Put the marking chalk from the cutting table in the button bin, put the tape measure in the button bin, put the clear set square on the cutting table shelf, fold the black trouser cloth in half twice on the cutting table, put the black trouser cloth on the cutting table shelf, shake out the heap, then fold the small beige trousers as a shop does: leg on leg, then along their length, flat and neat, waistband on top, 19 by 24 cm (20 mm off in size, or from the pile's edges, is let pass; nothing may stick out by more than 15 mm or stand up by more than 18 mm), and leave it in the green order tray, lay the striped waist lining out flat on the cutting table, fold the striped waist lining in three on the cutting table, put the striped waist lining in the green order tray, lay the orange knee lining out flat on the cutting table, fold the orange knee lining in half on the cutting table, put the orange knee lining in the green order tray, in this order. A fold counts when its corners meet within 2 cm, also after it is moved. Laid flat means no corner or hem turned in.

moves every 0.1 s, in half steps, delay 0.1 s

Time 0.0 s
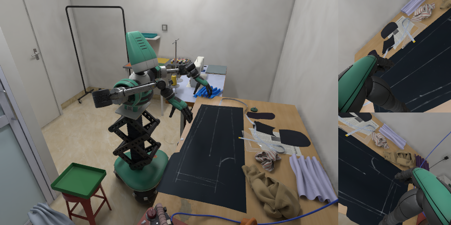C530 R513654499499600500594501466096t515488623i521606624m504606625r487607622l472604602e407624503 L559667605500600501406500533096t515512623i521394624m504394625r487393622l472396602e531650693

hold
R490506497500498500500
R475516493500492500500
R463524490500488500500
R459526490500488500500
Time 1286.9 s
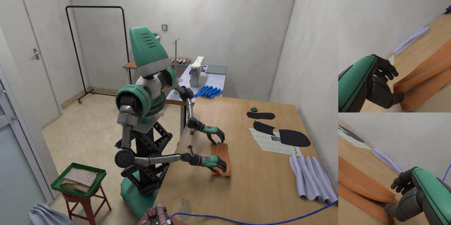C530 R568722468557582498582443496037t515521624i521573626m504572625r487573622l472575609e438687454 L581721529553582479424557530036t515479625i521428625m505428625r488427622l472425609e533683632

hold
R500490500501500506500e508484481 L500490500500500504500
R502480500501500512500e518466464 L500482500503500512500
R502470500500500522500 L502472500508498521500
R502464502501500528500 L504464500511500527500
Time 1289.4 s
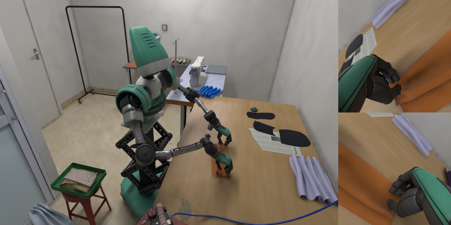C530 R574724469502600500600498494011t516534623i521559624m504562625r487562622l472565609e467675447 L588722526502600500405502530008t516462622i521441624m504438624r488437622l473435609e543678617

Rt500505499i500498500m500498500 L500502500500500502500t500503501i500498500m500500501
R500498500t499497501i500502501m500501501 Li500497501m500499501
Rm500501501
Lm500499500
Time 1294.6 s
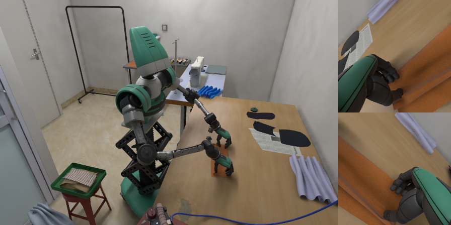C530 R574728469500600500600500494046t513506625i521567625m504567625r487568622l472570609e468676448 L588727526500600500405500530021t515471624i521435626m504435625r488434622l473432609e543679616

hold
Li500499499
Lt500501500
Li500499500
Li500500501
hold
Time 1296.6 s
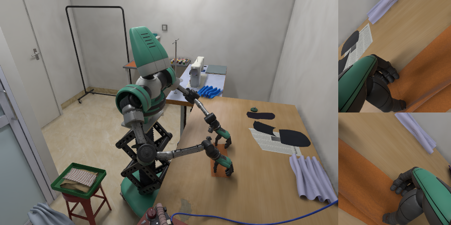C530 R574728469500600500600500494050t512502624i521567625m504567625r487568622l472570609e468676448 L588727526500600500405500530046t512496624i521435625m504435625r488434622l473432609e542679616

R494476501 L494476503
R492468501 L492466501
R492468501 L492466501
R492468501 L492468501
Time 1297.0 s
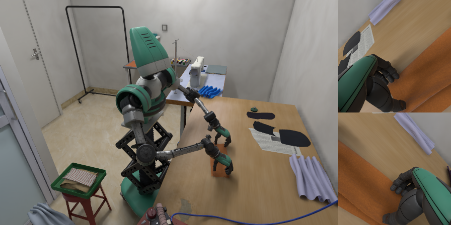C530 R573724469500600500600500494051t512501624i521567625m504567625r487568622l472570609e467675447 L587723526500600500405500530046t511496624i521435625m504435625r488434622l473432609e544677617

R492470501 L494470501
R496482500 L496480500
R498494500
hold
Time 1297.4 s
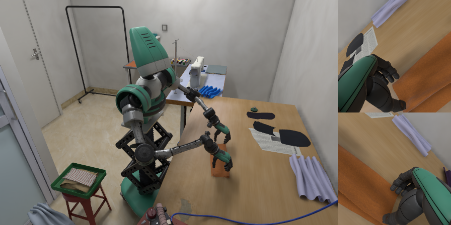C530 R572719469500600500600500494051t512501624i521567625m504567625r487568622l472570609e466673445 L586717526500600500405500530046t511496624i521435625m504435625r488434622l473432609e544676618

hold
R498502500t503504500i500497500m500497500r500497500l500497500 L498502500t504496500i500503500m500503500r500503500l500502500
R498506500t503510500i500495500m500495500r500495500l500495500 L496506500t504491500i500504500m500504500r500504500l500505500
R496508500t503514500i500495500m500495500r500495500l500495500 L496508498t503487500
R496506500t501515500i500496500m500496500r500495500l500495500 L496506498t501485500
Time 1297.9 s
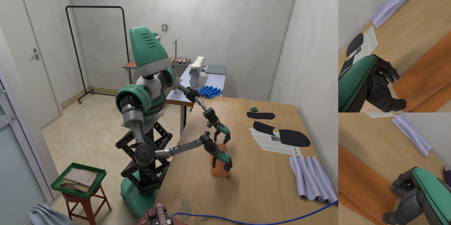C530 R572719469500600500600500494045t514505624i521565625m504565626r487566622l472568609e466674445 L585717526500600500405500530041t514493624i521437625m504437625r488436622l472434609e544677618

R496506500500500502500t500515500r500497500 L496506498500500502500t500484500
R496506500t500514500 L496506500t500485500
R496506500t500513500 L498506500t500495500i500501500m500501500
R496506500t500504499i500497499m500499499 L498506500t501491498i500505499m500503499
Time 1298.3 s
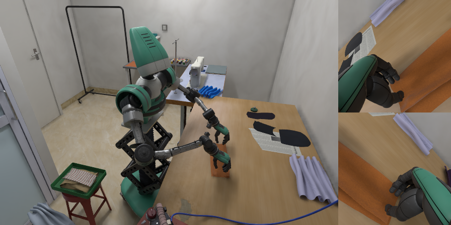C530 R571721469499600500600501494023t515523624i521561625m504561625r487561622l472563609e465674445 L584719526500600500405499530021t515475625i521439625m504439625r488438622l472437609e544677618

R496506500t501512496i500492497m500496498 L496506498t500497500i500501500m500501500
R496506500t500504500i501500500m501500500 L496506498t500494499i500502500m500501500
R496506500500500502500t501508499i500498500m500499500 L496506500500500502500t501488497i500505498m500502499
R496506500t501514496i499495498m500497499 L496506500t500501500i500498500m500499500
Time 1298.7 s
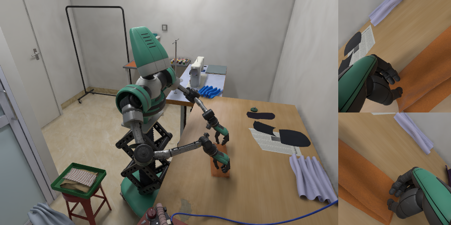C530 R570722469499600500600501494010t515533622i521556624m504559624r487561622l472563609e465674445 L584720526499600500405499530012t515469624i521442625m504441625r488438622l472437609e544678617

Rt500497501i500503500m500501500e502494496 L498504500t500502501
Rt499494502i500505501m500502501
hold
hold
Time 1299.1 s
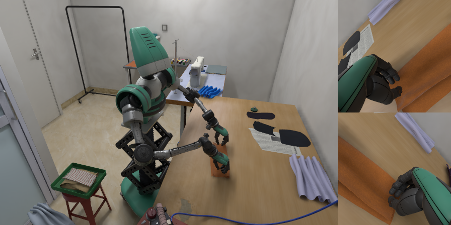C530 R570723469498600500600502494008t516536623i521559624m504559625r487561622l472563609e465674445 L583721526499600501405498530012t515467624i521440625m504440625r488438622l472437609e543678617

hold
R500502500 L500502500
R500506500 L500508500
R502512500 L500514500
R502516500 L502516500
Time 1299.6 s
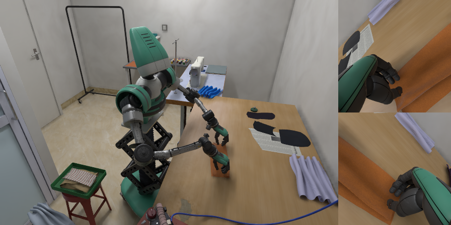C530 R570723469498600500600502494013t515533624i521561625m504561625r487561622l472563609e465674445 L583722526499600501405499530013t515467624i521439625m504440625r488438622l472437609e543678617

R500518502 L502516500
R500516502 L500516500
R500512500 L500514500
R500510500 L500510500
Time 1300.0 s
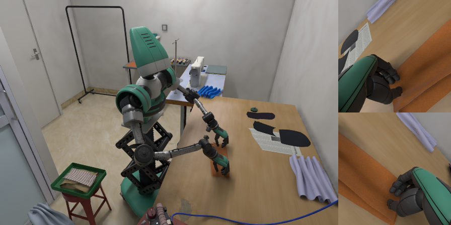C530 R570727469498600500600502494013t515533624i521561625m504561625r487561622l472563609e465675446 L584726526499600501405499530013t515467624i521439625m504440625r488438622l472437609e542679617

hold
hold
hold
Rt499490500
Rt497475500
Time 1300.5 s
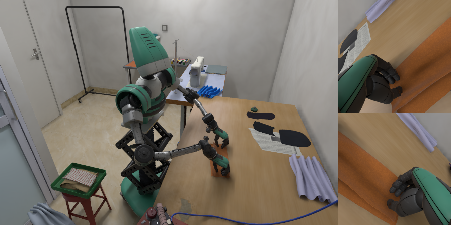C530 R570728469499600500600501494013t515532624i521561625m504560625r487561622l472563609e465675446 L584727526499600500405499530013t515467624i521439625m504440625r488438622l472437609e542679617

Rt496472500 Lm500499500
Li500500501
Lm500499501
hold
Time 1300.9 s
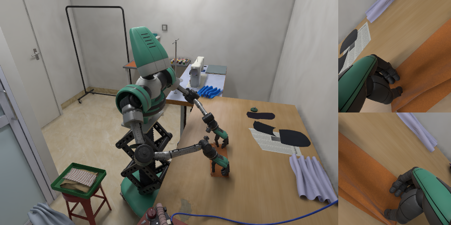C530 R570728469499600500600501494037t512509624i521561625m504560625r487561622l472563609e465675446 L584727526499600500405499530013t516467624i521439625m504439625r488438622l472437609e542679617

Lt499500500i500499500
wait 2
Lt499510500
Lt496525500
Lt496528500
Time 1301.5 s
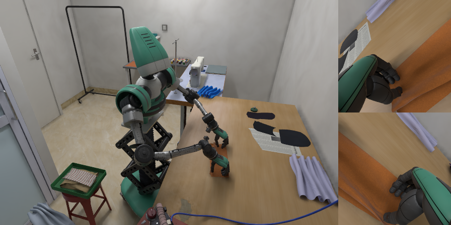C530 R570728469499600500600501494041t511504624i521561625m504560625r487561622l472563609e465675446 L584727526499600500405499530014t515469624i521440625m504439626r488438622l472437609e542679617

hold
hold
hold
hold
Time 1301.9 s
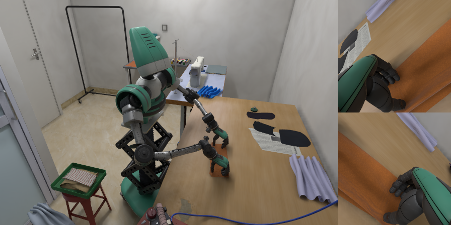C530 R570728469499600500600501494041t511504624i521561625m504560625r487561622l472563609e465675446 L584727526499600500405499530040t511495624i521440625m504439626r488438622l472437609e542679617

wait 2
Rt498493500
Rt497489499
Rt497489499
Rt498489498
Rt499490497
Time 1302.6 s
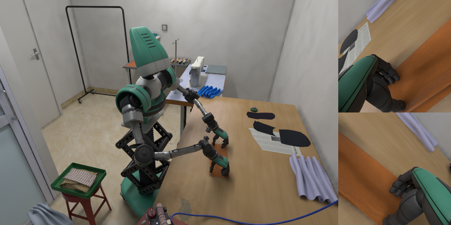C530 R570728469499600500600501494049t509497624i521561625m504560625r487561622l472563609e465675446 L584727526499600500405499530042t511497624i521440625m504439626r488438622l472437609e542679617

hold
Rt499496498
hold
Rt500499500
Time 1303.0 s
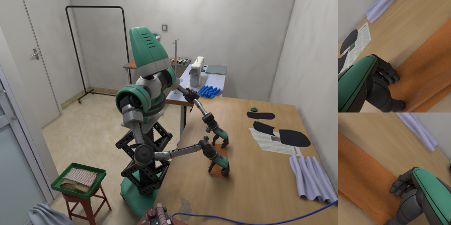C530 R570728469499600500600501494060t508485621i521561625m504560625r487561622l472563609e465675446 L584727526499600500405499530042t511497624i521440625m504439626r488438622l472437609e542679617

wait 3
Lt500502500
Lt498510500
Lt497512499
Lt497512498
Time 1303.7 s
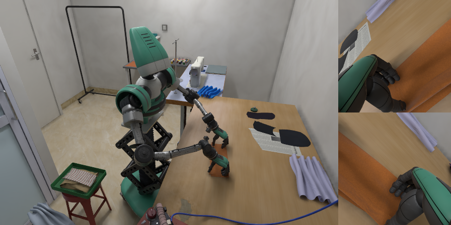C530 R570728469499600500600501494061t508484621i521561625m504560625r487561622l472563609e465675446 L584727526499600500405499530045t510500625i521440625m504439626r488438622l472437609e542679617

Lt498511496
hold
hold
hold
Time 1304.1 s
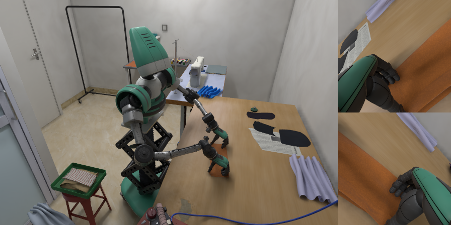C530 R570728469499600500600501494061t508484621i521561625m504560625r487561622l472563609e465675446 L584727526499600500405499530060t507515621i521440625m504439626r488438622l472437609e542679617

hold
hold
hold
R500496498t507514503 L500498500t508485504
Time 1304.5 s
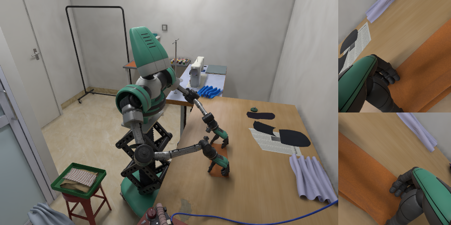C530 R570728469499600500600501494061t508484621i521561625m504560625r487561622l472563609e465675446 L584727526499600500405499530062t507516620i521440625m504439626r488438622l472437609e542679617

R500490498500500500500t507520503 L500490500500500500500t508479504
R500484500500500498500t506519502 L500486500500500498500t506480503
R500484500t502514501 L500484502t502486501
R498484500500500498500t501513500 L498484502500500498500t501489500
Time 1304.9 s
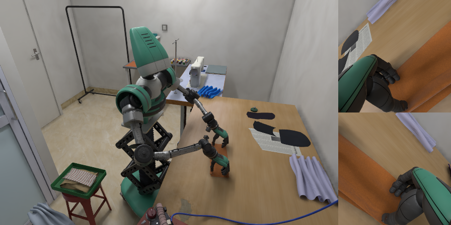C530 R570726469499600500600501494044t514502624i521561625m504561625r487561622l472563609e465675446 L584725526499600500405499530044t514498624i521439626m504439626r488438622l472437609e542679617

R498484502t500515500 L496484500t500487500
R494490503t500516500 L492490501t500485500e504492504
R492494501t500516500 L488494501t500484500
R490496501t500514500 L486496501t500484500
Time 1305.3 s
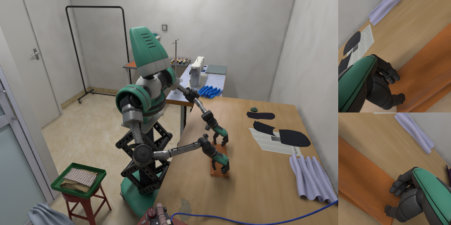C530 R569724469500600500600500494025t515521624i521561625m504561625r487561622l472563609e464674445 L583722526500600500405500530026t515480625i521439626m504439626r488438622l472437609e543678618

R488496501t501512497i500493498m500497498 L484496502t501486497i500507498m500504498
R488496501t500501500i500500501m500501500 L486496501t500497500i500500499m500500499
R488496503t500502500i500501500m500499500 L486496501t500497499i500501499m500501499
R490496503t501512497i500496499m500498500 L484496502t499501501i500496501m500498501
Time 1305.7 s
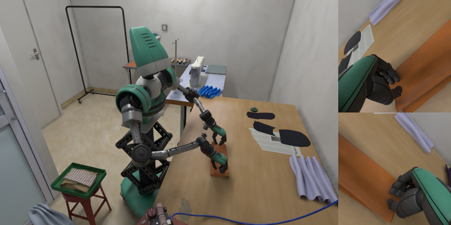C530 R567723470500600500600500494010t515533623i521557624m504559624r487561622l472563609e462674444 L580721526500600500405500530009t516466623i521443624m504441625r488438622l472437609e543678619

R490496501t500500501i500501500m500501500 L484496502i500498501
R488494501t500502500i500499500m500500499 L486496501
R488496501t499494502i500504501m500502500 L486496501
Rm500501501
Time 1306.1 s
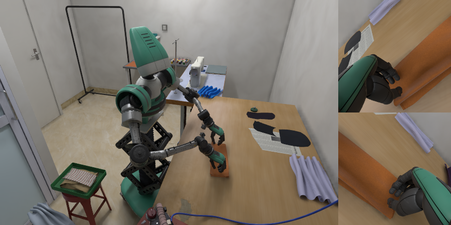C530 R565722470500600500600500494009t515535624i521558625m504560624r487561622l472563609e460673443 L577721527500600500405500530013t515467624i521439625m504439626r488438622l472437609e542679619

hold
hold
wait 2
Rt503518496i500507500m500508499r500508500l501511500
hold
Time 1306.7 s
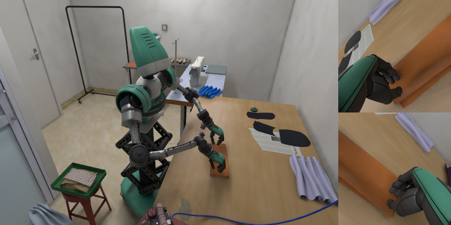C530 R564722470500600500600500494013t515533624i521560625m504561626r487561622l472563609e459673443 L576720527500600500405500530013t515467624i521439625m504439626r488438622l472437609e542679619

Ri500508500m500509500r500509500l500510500
Ri500507500m500506500r500506500l500504500
hold
Rm500502500
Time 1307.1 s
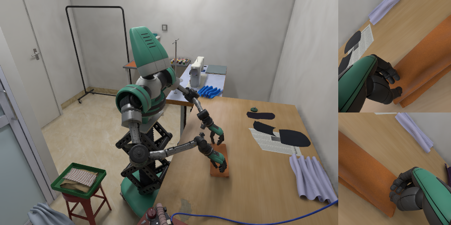C530 R564722470500600500600500494005t518550620i521569625m504570625r487571622l472574609e459673443 L576720527500600500405500530013t515467624i521439625m504439626r488438622l472437609e542679619

hold
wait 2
Lt503482496i500493500m500492500r500491500l500488500
hold
Li500492500m500492500r500491500
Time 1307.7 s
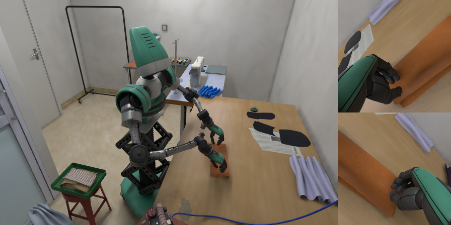C530 R564722470500600500600500494006t518551620i521572625m504572625r487573622l473575609e459673443 L576720527500600500405500530012t515465624i521438625m504438626r488437622l472435609e542679619

R500498500 Li500493500m500494500r500495500
hold
hold
hold
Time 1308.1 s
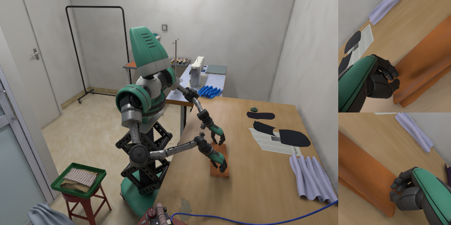C530 R564722470500600500600500494006t518551620i521572625m504572625r487573622l473575609e459673443 L576720527500600500405500530006t518450620i521428625m504428626r488427622l472425609e542679619

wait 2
R498504502 L498502500
R496508502 L498508498
R494514503500500498500 L498514496
R492518503 L496518496
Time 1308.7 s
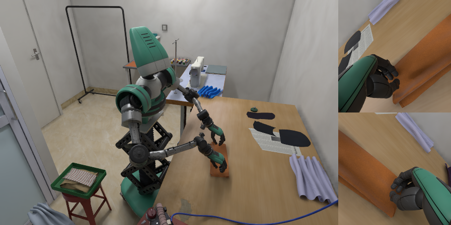C530 R564723471500600500600500494006t518551620i521572625m504572625r487573622l473575609e459673443 L576721527500600500405500530007t518450620i521427625m504427626r488427622l472425609e542679619

R492520503 L496520496500500498500
R494518503 L498520498
R498516500 L500516498
R500512500 L500512500
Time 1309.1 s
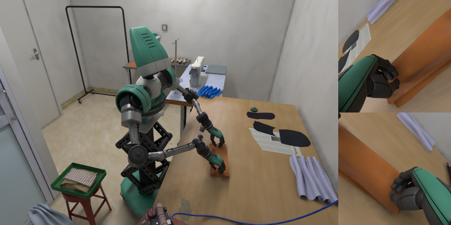C530 R562727471501600500600499494006t518551620i521572625m504572625r487573622l473575609e458674444 L575725526501600500405501530007t518450620i521427625m504427626r488427622l472425609e541681619

hold
hold
Rt499498500
Rt497479504
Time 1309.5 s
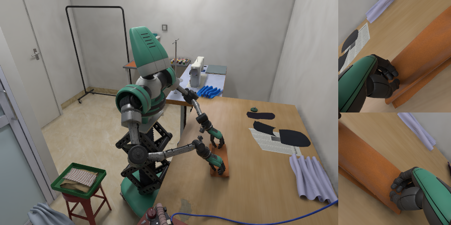C530 R562728471501600500600499494006t518551620i521572625m504572625r487573622l473575609e457675444 L575727526501600500405501530007t518450620i521427625m504428625r488427622l472425609e540681619

hold
Rt496471504
Rt496471502
Rt496471500
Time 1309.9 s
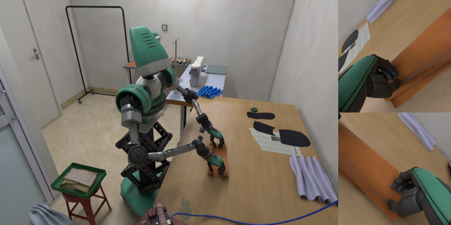C530 R563728471501600500600499494028t515529624i521572625m504572625r487573622l473575609e458675444 L575727526501600500405501530007t518450620i521427625m504428625r488427622l472425609e540681619

hold
hold
hold
Rt499497500
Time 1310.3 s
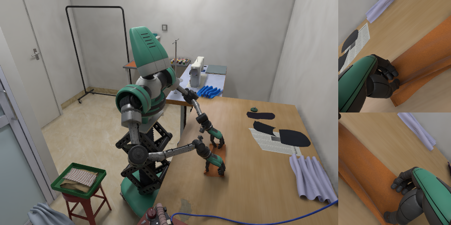C530 R563728471501600500600499494051t512507624i521572625m504572625r487573622l473575609e458675444 L575727526501600500405501530007t518450620i521427625m504428625r488427622l472425609e540681619

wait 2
Lt497519504
Lt497521504
Lt496528505
Lt496528502
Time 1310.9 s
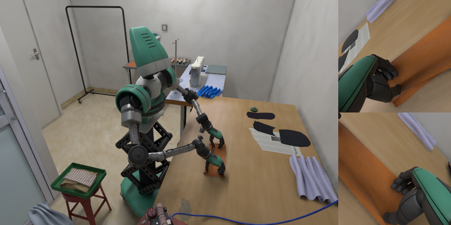C530 R562728471501600500600499494052t511505624i521572625m504572625r487573622l473575609e458675444 L575727526501600500405501530022t515465624i521427625m504428625r488427622l472425609e540681619

Lt496528500
Lt497522499
hold
hold
